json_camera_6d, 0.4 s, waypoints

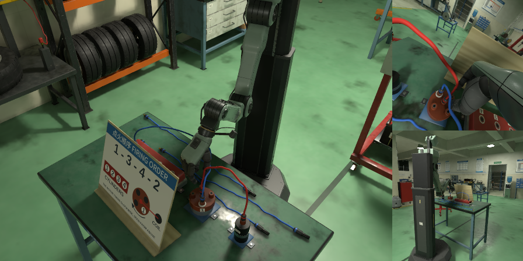R 13 174 1264, 10 83 55, -77 42 -48, 16, tips 19 31 149, 20 81 150, 8 52 90, -13 49 80. Base. Camera 1920, -1 -77 -64
{"arm": {"position": [0.013, 0.174, 1.264], "rotation": [0.632, 0.375, -0.678, -0.768, 0.422, -0.483], "gripper": 0.016, "thumb": [0.019, 0.031, 0.149], "index": [0.020, 0.081, 0.150], "middle": [0.008, 0.052, 0.090], "ring": [-0.013, 0.049, 0.080]}, "base": [0.000, 0.000, 0.000]}

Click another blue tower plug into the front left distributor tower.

{"arm": {"position": [0.011, 0.162, 1.256], "rotation": [0.634, 0.380, -0.674, -0.768, 0.418, -0.486], "gripper": 0.019, "thumb": [0.019, 0.028, 0.149], "index": [0.019, 0.084, 0.150], "middle": [0.008, 0.052, 0.090], "ring": [-0.013, 0.048, 0.079]}, "base": [0.000, 0.000, 0.000]}
